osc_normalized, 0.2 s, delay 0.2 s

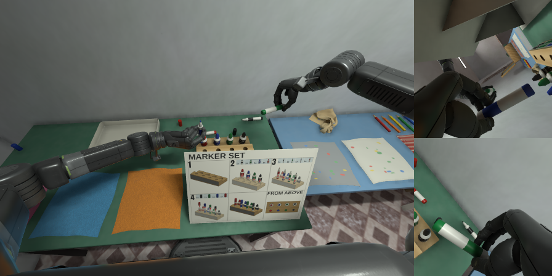R 523 -325 272, 0 0 -100, 94 33 0, 14, tips 14 29 125, 24 58 125, 6 57 125, -10 43 56, -22 42 51. L 475 -7 212, 71 -71 -3, 70 71 -5, 13, tips 15 -32 125, 25 -59 126, 6 -61 125, -10 -43 56, -22 -42 51. Base. Head -4 52. Camera 67 -6 680, 61 -4 -79, -7 -100 0

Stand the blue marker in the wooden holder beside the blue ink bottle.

[0.000, 0.000, 0.000, 0.000, 0.000, 0.000, 1.00, 0.000, 0.000, 0.000, 0.000, 0.000, 0.000, 0.000, 0.000, 0.000, 0.000, 0.000, 0.000, 0.000, 0.000, 0.000, 0.001, -0.123, -0.029, 0.017, 0.013, -0.001, 0.99, 0.000, 0.000, 0.000, 0.000, 0.000, 0.000, 0.000, 0.000, 0.000, 0.000, 0.000, 0.000, 0.000, 0.000, 0.000, 0.000, 0.000, 0.000, 0.000, 0.000]
